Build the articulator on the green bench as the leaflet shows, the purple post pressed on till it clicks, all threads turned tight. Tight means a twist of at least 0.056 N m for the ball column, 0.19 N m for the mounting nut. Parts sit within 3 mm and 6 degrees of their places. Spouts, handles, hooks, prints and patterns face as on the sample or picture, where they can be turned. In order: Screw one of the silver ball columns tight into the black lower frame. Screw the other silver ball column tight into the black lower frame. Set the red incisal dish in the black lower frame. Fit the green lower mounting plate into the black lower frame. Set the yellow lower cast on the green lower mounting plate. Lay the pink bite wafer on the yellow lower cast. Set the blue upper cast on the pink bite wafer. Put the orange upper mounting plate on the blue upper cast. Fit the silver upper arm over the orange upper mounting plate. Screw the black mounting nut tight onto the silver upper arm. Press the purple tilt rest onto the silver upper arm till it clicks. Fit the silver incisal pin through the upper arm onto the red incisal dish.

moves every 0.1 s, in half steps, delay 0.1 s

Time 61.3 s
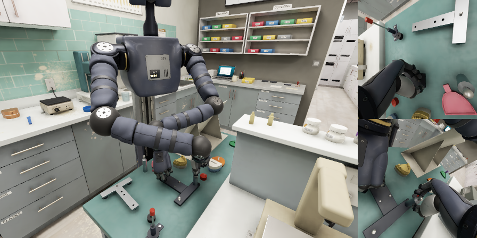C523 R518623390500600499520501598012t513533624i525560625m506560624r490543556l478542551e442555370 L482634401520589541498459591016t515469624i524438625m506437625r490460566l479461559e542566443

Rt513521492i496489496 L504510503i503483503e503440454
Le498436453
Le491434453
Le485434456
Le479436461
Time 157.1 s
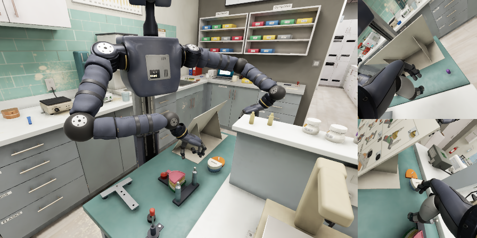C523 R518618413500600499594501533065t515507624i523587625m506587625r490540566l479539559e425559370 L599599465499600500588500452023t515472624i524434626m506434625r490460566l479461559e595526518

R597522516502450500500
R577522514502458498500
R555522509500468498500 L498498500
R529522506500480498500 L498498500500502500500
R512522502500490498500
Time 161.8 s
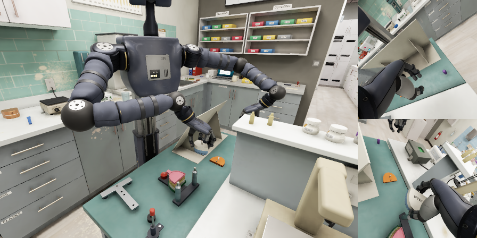C523 R520595400500600500600500494050t515514624i524579626m507579626r490542556l478542551e425547363 L600600467499600499586500448023t515472624i524434626m506434625r490460566l479461559e594526519

R410524463500560502500e423520517
R419542467502556502500e430522522
R438558475502544502500e448528526
R458566485500532502500e468530526
R479562494500522502500e485528521
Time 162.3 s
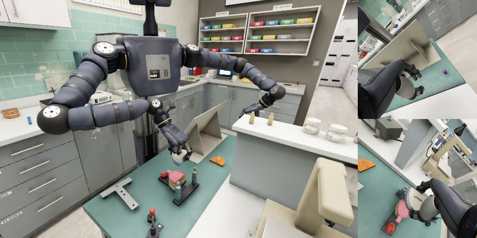C523 R499602390500600500584500445050t515514624i524579626m507579626r490542556l478542551e404553368 L600599467500600499586500448023t515472624i524434626m506434625r490460566l479461559e594526519

R492552498500512500500e496522518
R498538500500506500500
R498526500
R500514502
R500506500
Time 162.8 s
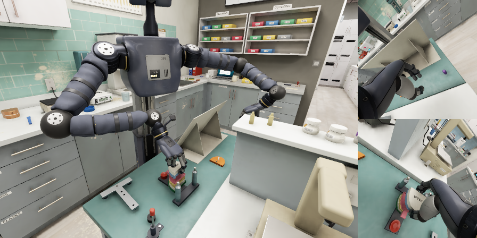C523 R496615389500600500577500436050t515514624i524579626m507579626r490542556l478542551e402558372 L600600467500600499586500448023t515472624i524434626m506434625r490460566l479461559e594526519

hold
hold
hold
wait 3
R500502502498500500500
R502506502496500497500
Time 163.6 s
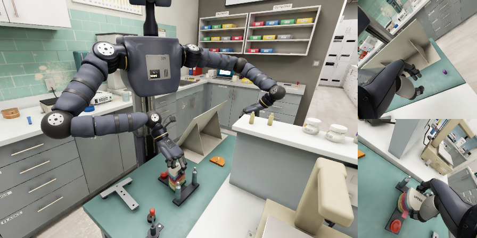C523 R496616389500600500577500436050t515514624i524579626m507579626r490542556l478542551e402559372 L600600467500600499586500448023t515472624i524434626m506434625r490460566l479461559e594526519

R501510504
R500512502t501516498i500492499m499492498r500501500
R500510500t500505500i500497500m500497500
Rt500499500i500501500m500501500r500499500
Rt500498500i500502500m500502500r500499500
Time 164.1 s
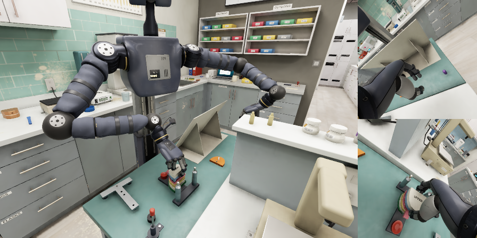C523 R496619390501600499577498436052t515513625i524580626m506580626r490542556l478542551e402560374 L600600467500600499586500448023t515472624i524434626m506434625r490460566l479461559e594526519

Rt500497500i500504500m500503500
Rt500497500i500504500m500504500
Rt500496500i500504500m500505500r500499504l500499501
Rl501498505
Rr500499507l500499504
Rl500499502
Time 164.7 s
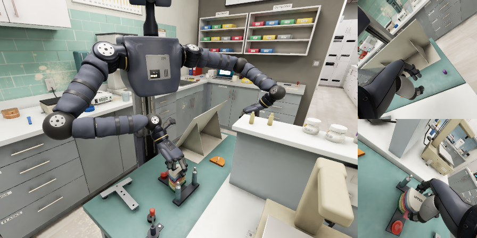C523 R496619390501600499577498436063t515508624i524585626m506586626r490541559l478540553e402560374 L600600467500600499586500448023t515472624i524434626m506434625r490460566l479461559e594526519

Rr500500504l500500502
Rr500500502
Rr500500502
Rl500500502
hold
R498496500
R498486500
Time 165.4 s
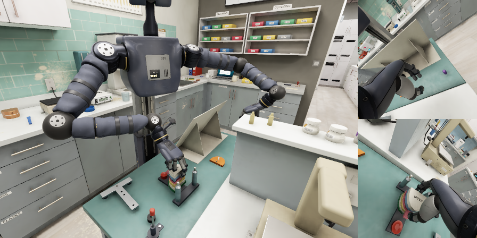C523 R496619390501600499577498436064t515507624i524585626m506586626r490540566l478540558e402560374 L600600467500600499586500448023t515472624i524434626m506434625r490460566l479461559e594526519

R500474500
R502466502500496500500
R504462503500486500500t500497500i500504500m500503500l501499501
R511466506500462502500e499462473
R524472513500440502500e505450466
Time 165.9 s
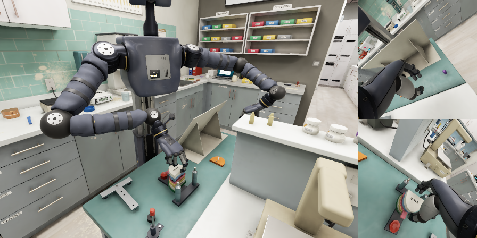C523 R496612390501600499579498439065t515507624i524587626m506587626r490540566l478540559e402558372 L600600467500600499586500448023t515472624i524434626m506434625r490460566l479461559e594526519

R545482528502428500500e529456467
R564490538502428500500e557466469
R584500548500434500500e591480476
R599510553500442500500e613488485
R605518554502446500500
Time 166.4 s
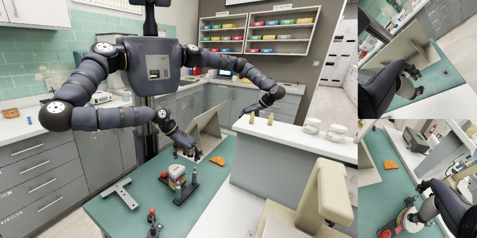C523 R510608398501600499600499496070t515504624i524589626m506589626r490540566l479539560e414548363 L600599467500600500586500448023t515472624i524434626m506434625r490460566l479461559e594526519

R606522553502450500500
R604526548500452500500
R605528544500454498500
R604528542500454498500
R599528543500456500500
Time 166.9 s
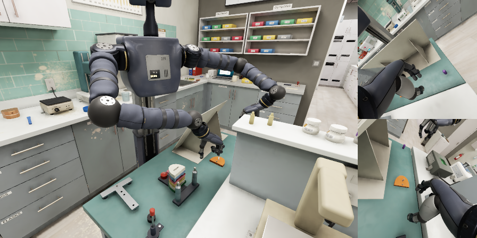C523 R538614411500600500591500542070t515504624i524589626m506589626r490540566l479539560e448544366 L600600467500600499586500448023t515472624i524434626m506434625r490460566l479461559e594526519

R583532554500458500500
R560534564500460498500e567550581
R526536563498468498500e532560570
R496534558498480498500e509550547
R480526545500488498500e493538525
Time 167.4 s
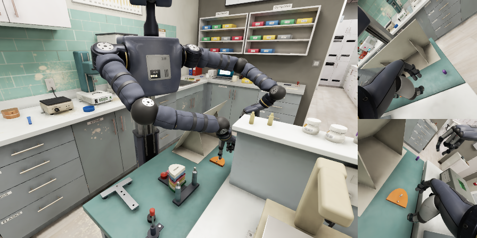C523 R558623426499600500569500572070t515504624i524589626m506589626r490540566l479539560e470553385 L601600467499600499586500448023t515472624i524434626m506434625r490460566l479461559e594526519

R479518534500494498500e485532515
R484516519e486524509
R490516510
R495512505
hold
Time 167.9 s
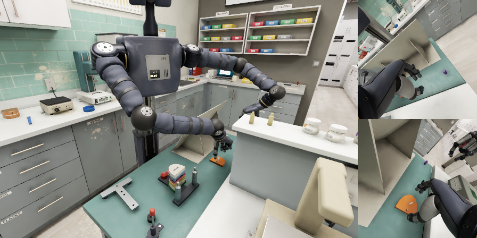C523 R554629434500600500565500576070t515504624i524589626m506589626r490540566l479539560e468560389 L600600467500600499586500448023t515472624i524434626m506434625r490460566l479461559e594526519

hold
hold
hold
R500512498500498502500
R503526496
R502534498
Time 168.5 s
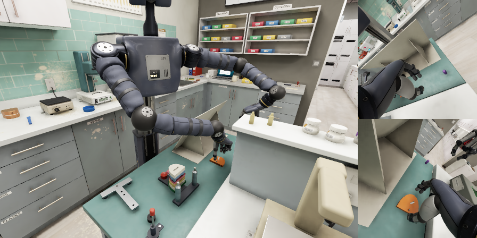C523 R554631434500600500565500576070t515504624i524589626m506589626r490540566l479539560e468561390 L600600467500600499586500448023t515472624i524434626m506434625r490460566l479461559e594526519

R500536500
R498530500
R498524500
R500514500
hold
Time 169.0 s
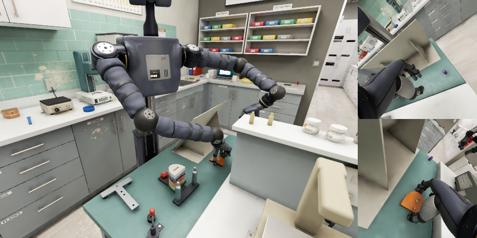C523 R554639434500600500565500576069t515504624i524589626m507588625r490540566l479539560e468564395 L600600467500600499586500448023t515472624i524434626m506434625r490460566l479461559e594526519

hold
R498504498t500504500i500497500m500496500
Rt500505500i500496500m500495500
Rt500505500i500496500
Rt500505500i500496500m500495500
Ri500496500m500495500
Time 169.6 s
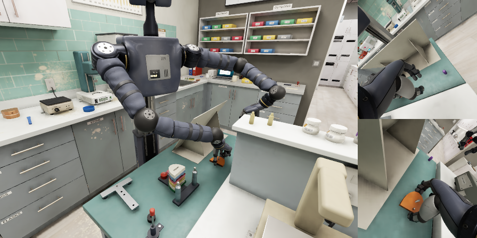C523 R554639434500600500565500576063t515508624i524586626m507585625r490540566l479539560e468565395 L600600467500600499586500448023t515472624i524434626m506434625r490460566l479461559e594526519

Rt500504500i500495500m500495500
Rt500499500i500495500m500501500
Ri500495500m500501500
Rt500504500i500499500m500498500
Rt500511500i499497500m500495500r500500498l500500498
Rt501516499i499494499m500493499r500500497
Rm500493499r500500497l501500497
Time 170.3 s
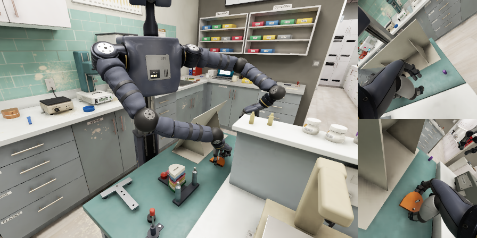C523 R554639434500600500565500576057t515510625i524582626m506582625r490540566l479539559e469565395 L600600467500600499586500448023t515472624i524434626m506434625r490460566l479461559e594526519

Rt501515498i499492499m500492498r500500497l501501497
Rm500492499r500500497
Rr500500497l500500498
Rr500500497l500500498
hold
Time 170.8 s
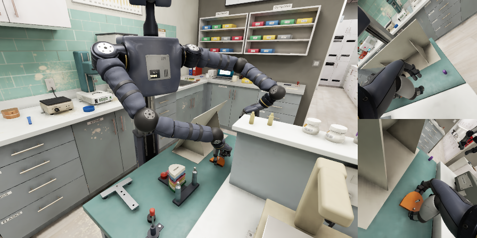C523 R554639434500600500565500576056t515511624i524581625m506581625r490540560l479540555e469564395 L600600467500600499586500448023t515472624i524434626m506434625r490460566l479461559e594526519

R498500500t501515499r500501497l500501498
R498488500500498500500
R496468497500494500500
R488446491500484500500r500501499l500501499
R477432483500472500500
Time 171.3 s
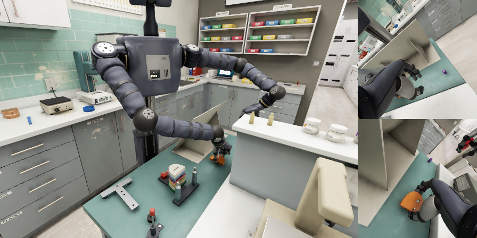C523 R553634434500600500562500578056t515511624i524581625m506581625r490541557l478541552e468563393 L600600467499600499586500448023t515472624i524434626m506434625r490460566l479461559e594526519

R457430471500462500500e484464450
R439432459500456500500r499501499e473462441
R425442448500456502500
R420452445502456502500
R416460444502456502500
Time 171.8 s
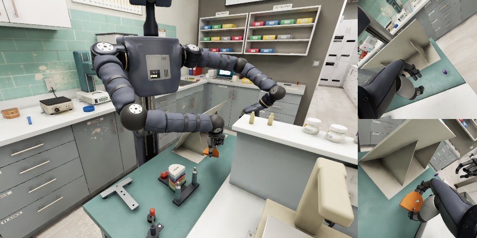C523 R539617424500600499530501595056t515511624i524581625m506581625r490542556l478541551e462555380 L600600467499600499586500448023t515472624i524434626m506434625r490460566l479461559e594526519

R416464442500454502500
R417468438500452502500e457470460
R417472436502450502500e461468463
R416478434502446502500e463472470
R418484432500442502500e466474475
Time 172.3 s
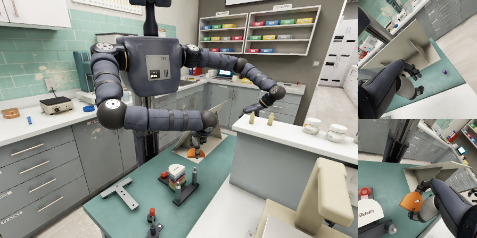C523 R516608408500600500486500599056t515511624i524581625m506581625r490542556l478541551e449548368 L600600467500600499586500448023t515472624i524434626m506434625r490460566l479461559e594526519

R420492432500438502500e474472478
R426500436500434502500
R442508445500434502500
R457514460500438502500
R478520479500458502500
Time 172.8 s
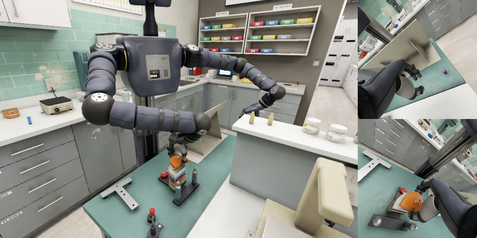C523 R497607391501600500433500575056t515511624i524581625m506581625r490542556l478541551e442542363 L600599467500600499586500448023t515472624i524434626m506434625r490460566l479461559e594526519

R493524493500480502500
R498518498
R500506500500498500500
hold
hold
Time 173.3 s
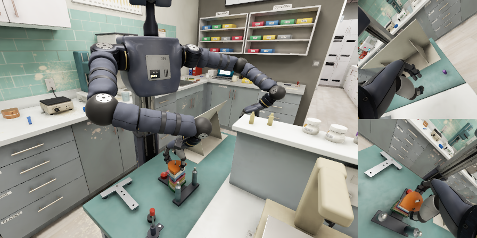C523 R496611390500600500423500564056t515511624i524581625m506581625r490542556l478541551e444543364 L600600467500600499586500448023t515472624i524434626m506434625r490460566l479461559e594526519

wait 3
R498504500500500498500
R498508500503500496500
R498510500
R498510500502502498500
R500512500
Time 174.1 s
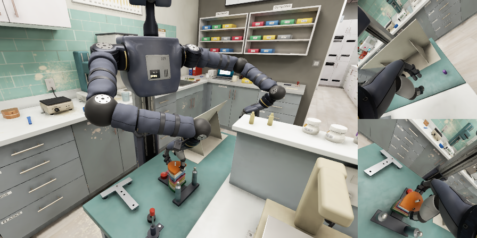C523 R496613390501600501423500564056t515511624i524581625m506581625r490542556l478541551e443543364 L600600467500600499586500448023t515472624i524434626m506434625r490460566l479461559e594526519

R500510500t500511499i500495500m500494499r500501500
R500506500t500504500i500498500m500498500
Rt500499500i500501500m500501500r500499500
Rt500498500i500502500m500502500r500499500
Rt500497500i500503500m500503500
Rt500496500i500504500m500504500
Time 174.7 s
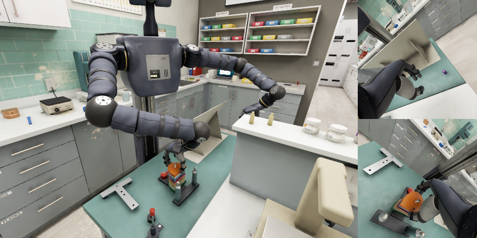C523 R496615390502600502424500565060t515508624i524583625m506583625r490542556l478541551e443545365 L600600467500600499586500448023t515472624i524434626m506434625r490460566l479461559e594526519

Ri500505500m500505500r500499504l500499501
Rl501498506
Rr500499507
Rl500499502
Rr500500504l500500502
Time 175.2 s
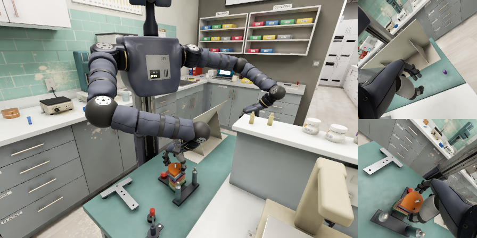C523 R496615390502600502424500565069t515505624i524588625m506588625r490540563l479539557e443545365 L600600467500600499586500448023t515472624i524434626m506434625r490460566l479461559e594526519

hold
Rr500500502
Rl500500502
hold
R500498500l501500501
R500488500
R500474500
R498462500
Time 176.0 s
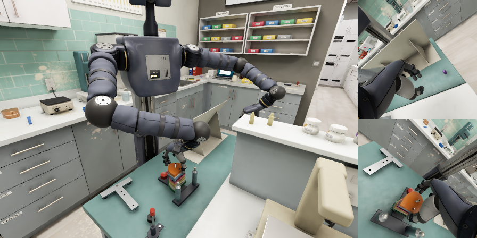C523 R496614390502600502424500565069t515505624i524588625m506588625r490540566l479539559e443544364 L600600467500600499586500448023t515472624i524434626m506434625r490460566l479461559e594526519

R498456500500502500500
R494454499500512500500e484476487
R491454494500528500500t500504500i500495500m500496500e469476483
R482462488500550500500t500512500i500487500m500488500e444486482
R472474486500568500500t500512500i500487500m500488500e422494484
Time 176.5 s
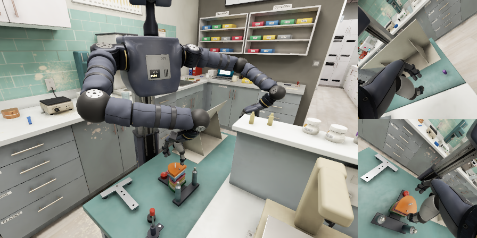C523 R495602389502600501431500572067t515505624i524587625m506588625r490540566l479539559e439539361 L600600467500600499586500448023t515472624i524434626m506434625r490460566l479461559e594525519

R467486483500576500500t500510500i500495500m500495500e408498489
R467492483502576500500t500503500i500497500m500496500e403496494
R469496483502576500500t500498500i499500500m500499500
R469498483500576500500t500502500i499496500m500497500r500500499
R469502483500578500500t500502500i500499500m500499500r500500499
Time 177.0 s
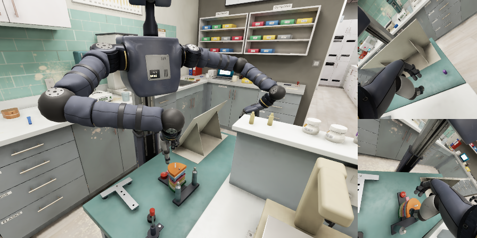C523 R487598385502600500491500600044t515517624i524575625m506576625r490540566l479539559e415537359 L600600467500600499586500448023t515472624i524434626m506434625r490460566l479461559e594526519

R467504483500578500500t500506499i500498499m500497499
R467504483500576500500t500501500i500501500m500501500r500500501
R467504483500576500500m500501500e415478525
R469506483500576500500
R469508483500576500500t500499500
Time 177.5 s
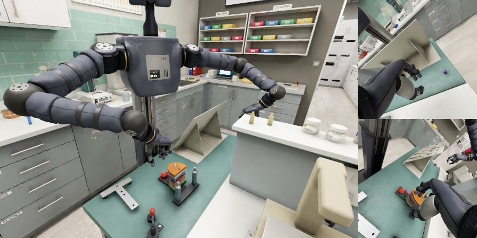C523 R478599380501600498560501580040t515520624i523574625m506575625r490540566l479539559e389535365 L600599467500600499586500448023t515472624i524434626m506434625r490460566l479461559e594526519

R468508485502576500500
R468508487502576498500
R468510487500576500500
R469512490500574500500
R471512490500574500500e461500533
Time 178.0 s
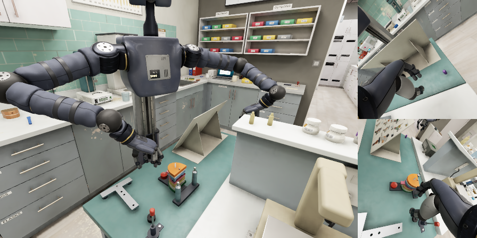C523 R469601376500600498598501521041t515519624i523575625m506575625r490540567l479539559e371529374 L600600467500600499586500448023t515472624i524434626m506434625r490460566l479461559e594526519

R469514490500576500500e464512535
R467516491500578500500e473516531
R467516493500578500500
R469518494500578500500
R470520496500578500500
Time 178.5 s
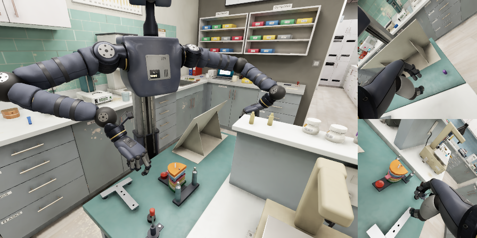C523 R461605374499600500588501453041t515519624i523575625m506575625r490540567l479539559e363531382 L600599467500600499586500448023t515472624i524434626m506434625r490460566l479461559e594526519

R470524498498580500500
R469526500498580500500
R469530504500578500500
R468532508500576500500
R467534510500578500500e532566513
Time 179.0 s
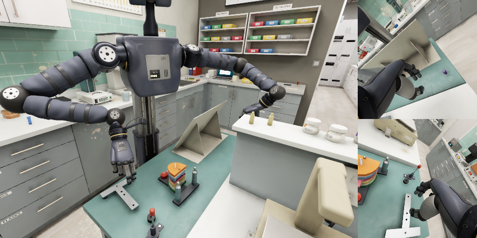C523 R452612374500600500534500406041t515519624i523575625m506575625r490540567l479539559e365543385 L600600467500600499586500448023t515472624i524434626m506434625r490460566l479461559e594526519

R467536510500578502500
R470538508502578502500
R472540508502578502500
R476544509500576502500
R478544508500572500500e535554528
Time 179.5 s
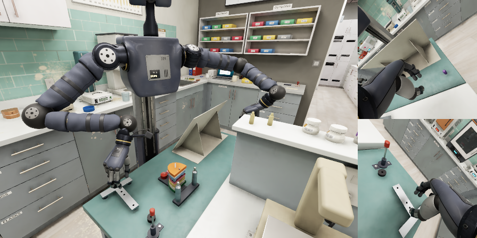C523 R444621376501600500463500407041t515519624i523575625m506575625r490540567l479539559e373560391 L600600467500600499586500448023t515472624i524434626m506434625r490460566l479461559e594526519

R487540505500552500500e527536520
R495532503500528502500
R500518502
R500506498500502500500
hold
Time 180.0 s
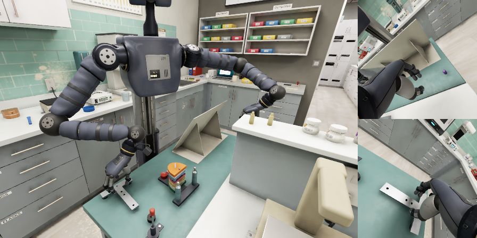C523 R441630378500600500430500429041t515519624i523575625m506575625r490540567l479539559e380570396 L600600467500600499586500448023t515472624i524434626m506434625r490460566l479461559e594526519

R500500500
hold
hold
R500514502502500500500
R500528502
R500530502
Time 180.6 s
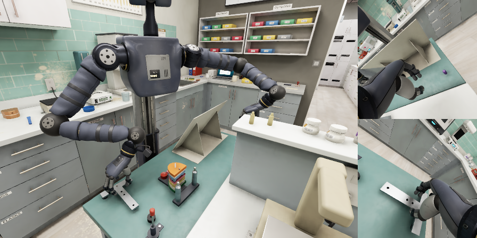C523 R441633378500600500430500429041t515519624i523575625m506575625r490540567l479539559e380570397 L600600467500600499586500448023t515472624i524434626m506434625r490460566l479461559e594526519

R500526500
R500516500
hold
hold
Rt500504500i500496500m500496500
Rt500505500i500495500m500495500
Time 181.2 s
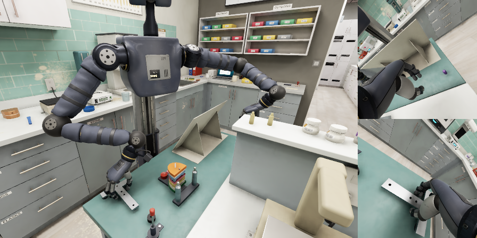C523 R441637378500600500430500429041t515519624i523574625m506575625r490540567l479539559e381571398 L600600467500600499586500448023t515472624i524434626m506434625r490460566l479461559e594526519

Rt500505500i500495500m500495500
Rt500504500i500495500m500495500
Rt500504500i500495500m500495500
Rt500504500i500495500m500495500
Rt500501500i500499500m500499500r500500499
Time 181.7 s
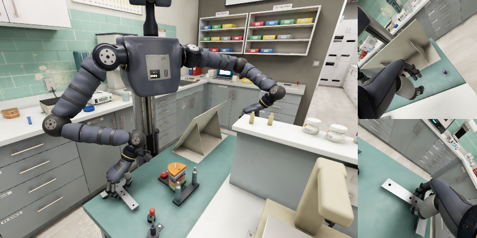C523 R441637378500600500430500429027t515525625i524567626m506567626r490540567l479539559e380571398 L600600467500600499586500448023t515472624i524434626m506434625r490460566l479461559e594526519

Rt501509498i500496499m500497499r500500498l500500499
Rt502518495i499492498m499493497r500500497l500500497
Rt502523493i499489497m499490496r500500497
Rr500500497l501500497
Rt502523493i498488496m500488496r500500497
Rr500500497l501501498
Rm500489496r500500497l500500498
hold
R500498500r500501497l500500498
